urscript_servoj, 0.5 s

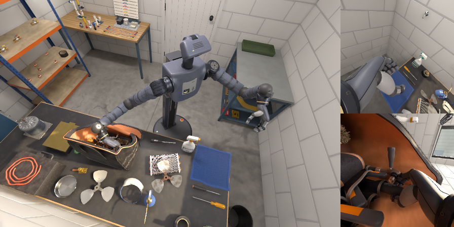R joints -33 36 74 88 99 -84 -131, 262 -669 263, 68 -38 -63, 47 88 -1, 26, tips 16 26 124, 24 68 125, 6 66 125, -10 43 56, -22 42 51. L joints 65 33 -25 105 62 -94 84, 586 129 538, 8 -76 -65, -93 -28 22, 49, tips 15 -15 124, 21 -79 125, 4 -79 126, -12 -80 122, -27 -82 109. Torso joints 758. Base. Camera 670 -516 1250, -45 30 -84, 49 87 5
servoj([-0.5752, 0.6221, 1.2905, 1.5399, 1.7312, -1.4717, -2.2837]) # right
rq_move(185) # right
set_thumb([0.016, 0.026, 0.124]) # right
set_index([0.024, 0.068, 0.125]) # right
set_middle([0.006, 0.066, 0.125]) # right
set_ring([-0.010, 0.043, 0.056]) # right
set_little([-0.022, 0.042, 0.051]) # right
servoj([1.1283, 0.5747, -0.4360, 1.8312, 1.0819, -1.6321, 1.4636]) # left
rq_move(124) # left
set_thumb([0.015, -0.015, 0.124]) # left
set_index([0.021, -0.079, 0.125]) # left
set_middle([0.004, -0.079, 0.126]) # left
set_ring([-0.012, -0.080, 0.122]) # left
set_little([-0.027, -0.082, 0.109]) # left
set_torso([0.758])
set_base([0.000, 0.000, 0.0000])

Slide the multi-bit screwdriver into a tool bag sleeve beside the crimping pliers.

servoj([-0.5689, 0.6448, 1.2741, 1.4898, 1.7460, -1.5019, -2.3273]) # right
rq_move(181) # right
set_thumb([0.016, 0.024, 0.124]) # right
set_index([0.024, 0.069, 0.125]) # right
set_middle([0.007, 0.068, 0.125]) # right
set_ring([-0.011, 0.043, 0.056]) # right
servoj([1.1292, 0.5739, -0.4368, 1.8305, 1.0813, -1.6324, 1.4637]) # left
set_index([0.021, -0.080, 0.125]) # left
set_ring([-0.012, -0.079, 0.122]) # left
set_base([0.000, 0.000, -0.0002])
